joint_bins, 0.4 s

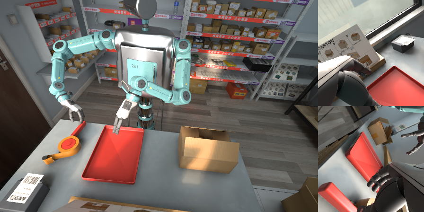R joints 54 72 -81 94 -51 32 77, 440 -323 106, 39 6 -92, 12 98 12, 45, tips 15 17 124, 21 77 125, 4 77 125. L joints 50 11 -48 103 21 -90 59, 505 -1 244, 3 -26 -96, -100 2 -4, 96, tips 15 9 124, 21 -102 125, 4 -103 126. Torso joints 459. Base. Camera 957 248 797, -75 -10 -66, -19 98 6

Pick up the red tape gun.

127 130 121 133 106 127 121 120 128 128 128 128 128 128 128 128 128 128 128 128 128 128 128 128 255 128 128 128 128 128 128 128 128 128 128 128 128 128
